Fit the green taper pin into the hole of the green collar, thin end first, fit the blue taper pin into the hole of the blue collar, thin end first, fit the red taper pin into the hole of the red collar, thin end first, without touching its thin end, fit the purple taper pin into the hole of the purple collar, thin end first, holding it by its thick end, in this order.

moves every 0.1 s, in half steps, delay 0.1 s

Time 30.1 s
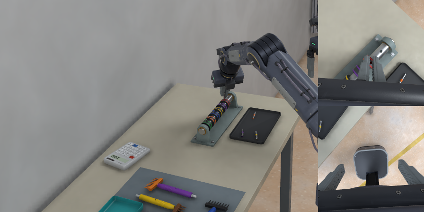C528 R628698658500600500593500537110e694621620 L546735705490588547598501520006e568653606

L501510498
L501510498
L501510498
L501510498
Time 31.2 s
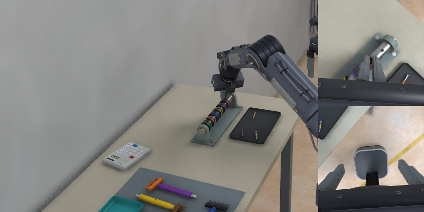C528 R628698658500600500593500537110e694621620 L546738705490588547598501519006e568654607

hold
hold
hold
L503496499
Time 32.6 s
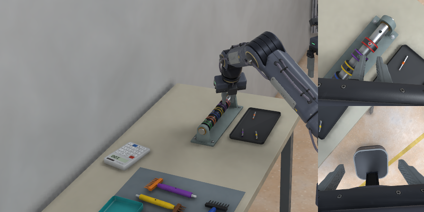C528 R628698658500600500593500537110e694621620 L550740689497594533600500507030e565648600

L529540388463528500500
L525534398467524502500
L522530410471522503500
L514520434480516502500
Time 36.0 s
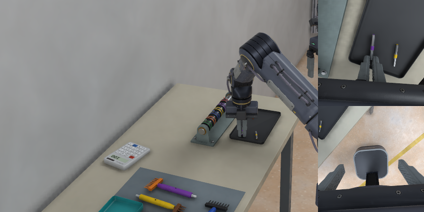C528 R628698658500600500593500537110e694621620 L556753659499600498598501479005e562648597

L493448521462542514500
L490456524455550520500
L487462527455552525500
L486464529460552529500
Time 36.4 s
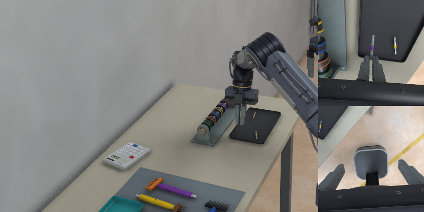C528 R628698658500600500593500537110e694621620 L554743664484595474586501450005e571655610

L485464531462552534500
L485464531466550536500
L483466532470550537500
L482468534473550539500
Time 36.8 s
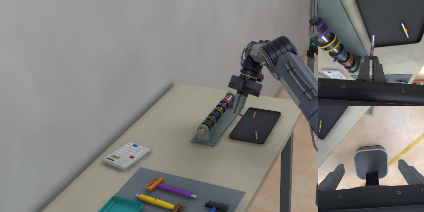C528 R628698658500600500593500537110e694621620 L551735671452579463562501422005e584662620

L484470534477546540500
L486472535481546542500
L487474538485546541500
L488474539489546543500
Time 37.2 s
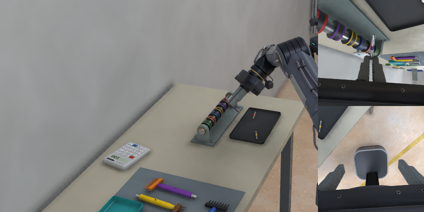C528 R628698658500600500593500537110e694621620 L547730678421555473532501405005e595663623

L490474539493546543500e529496503
L491478537498546542500e508498501
L493478538500544541500e497502501
L493482538503544540500e499506502
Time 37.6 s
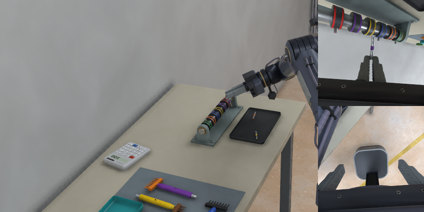C528 R628698658500600500593500537110e694621620 L545725687404527501499502400005e598662623

L493486538507540535500
L491492533508532529500
L487504521504520517500
L485514511501510509500
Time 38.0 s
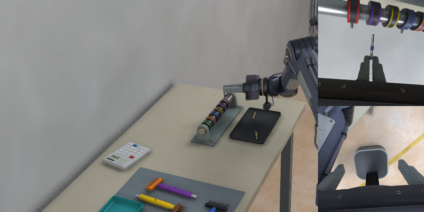C528 R628698658500600500593500537110e694621620 L544723695404503526474502404005e600665624

L488512504
L494504500
hold
L499500497
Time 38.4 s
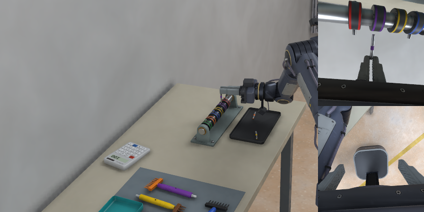C528 R628698658500600500593500537110e694621620 L541725696404501529471502404005e599667625

hold
hold
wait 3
L501500498499500502500
L501504498
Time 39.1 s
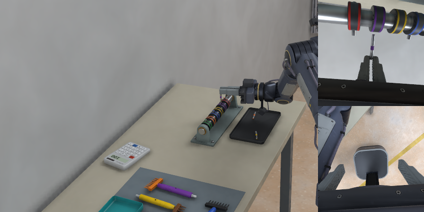C528 R628698658500600500593500537110e694621620 L541725696404501529471502404005e599667625

L501508498
L501510498
L501510498
L501514498
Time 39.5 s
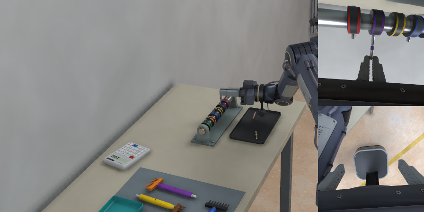C528 R628698658500600500593500537110e694621620 L541727696404500528472501404005e600669626

L501512498
L501510498
L501508498
L501510498
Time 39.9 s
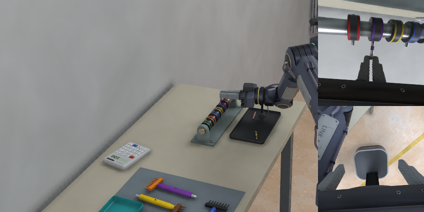C528 R628698658500600500593500537110e694621620 L541730696404501529472501404005e600671627

L501510498
L501510498
L501510498
L501512498
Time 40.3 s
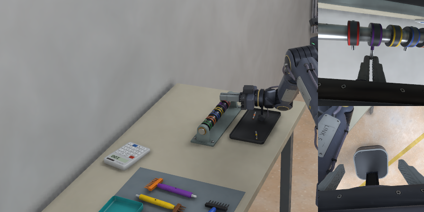C528 R628698658500600500593500537110e694621620 L541732696404501529471501404005e600673627

L501512498
L501510498
L501508498
L501510498
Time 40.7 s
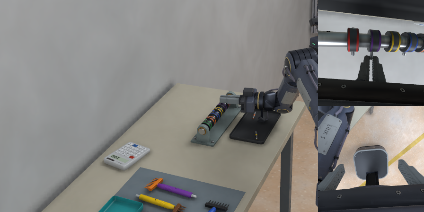C528 R628698658500600500593500537110e694621620 L541735696404501529471501404005e600675628

L501510498
L503508499
hold
hold
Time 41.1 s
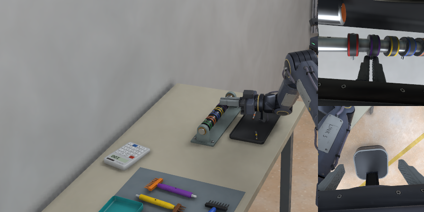C528 R628698658500600500593500537110e694621620 L541737696404500528472501404005e600676628

L503500499
L501498498499500497510
hold
L503498499500500500500
hold
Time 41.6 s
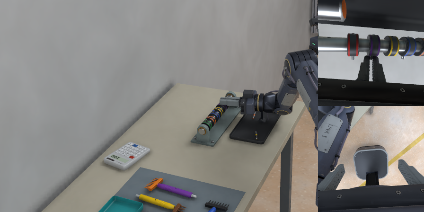C528 R628698658500600500593500537110e694621620 L541737696404501528472501404010e600676628

hold
hold
L502496496
L507488494
L513480495e498484495
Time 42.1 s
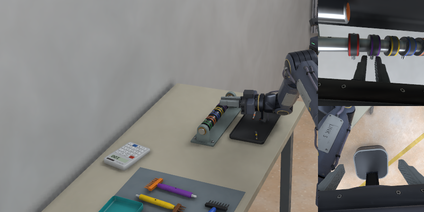C528 R628698658500600500593500537110e694621620 L541736696404501528472501404015e600675628

L512484496e486492497
Le474500496
L500498496500500500512e469504496
L514476493e492484494
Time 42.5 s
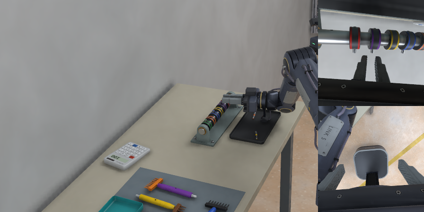C528 R628698658500600500593500537110e694621620 L543734695404501528472501404015e596674627

L535448488
L537448489e505460487
L516476492e477490493
L499496497e460510497
